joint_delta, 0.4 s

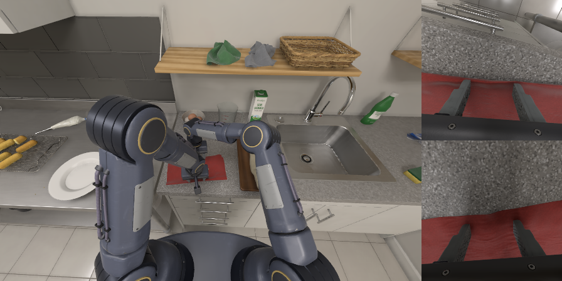R joints -22 73 21 60 -38 69 -137, 517 102 17, -8 -2 -100, 16 -99 0, 61. L joints -43 42 -26 122 -24 19 53, 403 91 25, 20 3 -98, -16 99 0, 60. Torso joints 591. Base. Head 3 48. Camera 53 5 693, 67 3 -74, 5 -100 0

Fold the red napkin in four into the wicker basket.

R502504498500498494500500 L504519498501500478503500 B500500500
